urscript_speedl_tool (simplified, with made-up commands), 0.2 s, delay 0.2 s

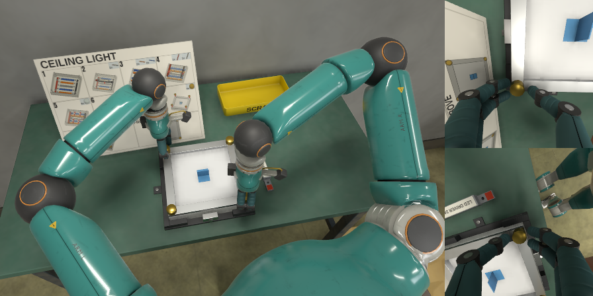R 66 662 335, 2 100 1, -7 1 -100, 28, tips 0 -23 145, 12 22 146, -12 22 147. L -154 665 481, 0 100 0, 16 0 -99, 28, tips 0 23 145, 12 -22 146, -12 -22 146. Base. Camera 738, 1 81 59, 100 -1 0

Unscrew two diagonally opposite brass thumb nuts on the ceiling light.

right: speedl(in_tool([0.000, 0.000, 0.006, -0.01, -0.01, 0.43]), a=5)
right: rq_move(224)
right: set_thumb([0.000, 0.012, 0.000])
right: set_index([0.000, -0.009, 0.000])
right: set_middle([0.000, -0.016, 0.000])
left: speedl(in_tool([0.000, 0.000, 0.003, 0.01, 0.00, 0.39]), a=5)
left: rq_move(226)
left: set_thumb([0.000, -0.016, 0.000])
left: set_index([0.000, 0.013, 0.000])
left: set_middle([0.000, 0.000, 0.000])
set_base([0.000, 0.000, 0.00])
